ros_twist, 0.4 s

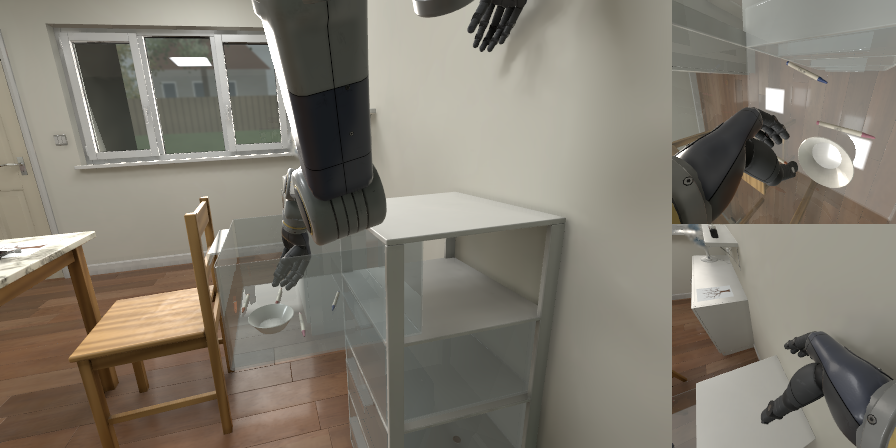R 552 -238 595, 29 37 -88, 73 -68 -4, 96, tips 15 -12 123, 21 106 124, 4 106 125, -13 107 122, -28 104 102. L 570 226 79, -18 59 -79, -73 45 51, 37, tips 15 -21 124, 21 -73 125, 4 -73 125, -12 -74 122, -28 -75 109. Camera -121 238 389, 95 -20 -25, -22 -97 -5

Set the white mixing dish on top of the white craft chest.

right_twist: {linear: {x: 0.000, y: 0.000, z: 0.000}, angular: {x: 0.00, y: 0.00, z: 0.00}}
right_gripper: {position: 0.096}
right_thumb: {thumb_x: 0.000, thumb_y: 0.000, thumb_z: 0.000}
right_index: {index_x: 0.000, index_y: 0.000, index_z: 0.000}
right_middle: {middle_x: 0.000, middle_y: 0.000, middle_z: 0.000}
right_ring: {ring_x: 0.000, ring_y: 0.000, ring_z: 0.000}
right_little: {little_x: 0.000, little_y: 0.000, little_z: 0.000}
left_twist: {linear: {x: -0.001, y: -0.006, z: -0.040}, angular: {x: 0.00, y: 0.00, z: 0.00}}
left_gripper: {position: 0.029}
left_thumb: {thumb_x: 0.000, thumb_y: -0.013, thumb_z: 0.000}
left_index: {index_x: 0.000, index_y: 0.014, index_z: 0.000}
left_middle: {middle_x: 0.000, middle_y: 0.010, middle_z: 0.000}
left_ring: {ring_x: 0.000, ring_y: 0.012, ring_z: 0.000}
left_little: {little_x: 0.000, little_y: 0.010, little_z: 0.000}
